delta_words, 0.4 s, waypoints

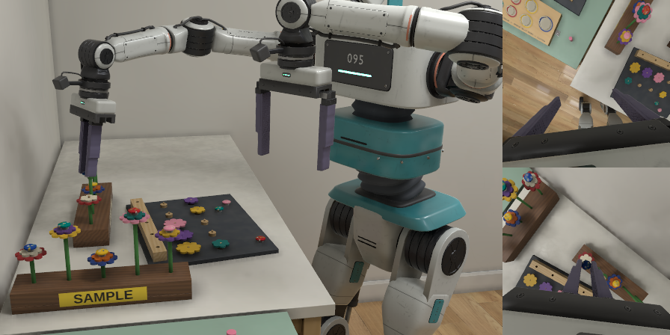R -366 428 1319, -12 99 -10, -65 0 76, 21. L 79 321 1085, 0 100 0, -75 0 66, 128. Camera 602, 0 30 95, 100 -1 0

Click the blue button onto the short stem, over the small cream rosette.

R left 1 down 38 near 1 close 9 L right 0
